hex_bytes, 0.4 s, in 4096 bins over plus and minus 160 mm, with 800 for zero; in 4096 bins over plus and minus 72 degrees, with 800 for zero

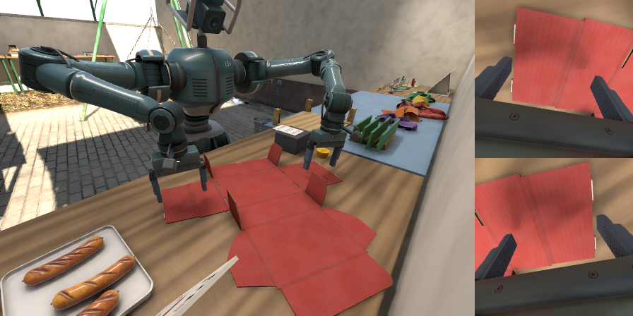R -136 357 478, 7 100 3, -92 7 -37, 108. L 296 355 651, -7 100 -4, -92 -8 -37, 106. Base. Camera 398, 2 46 89, 100 -3 0

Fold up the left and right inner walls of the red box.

7DB8398157F88027FF0007D57C580E800800800000800800800
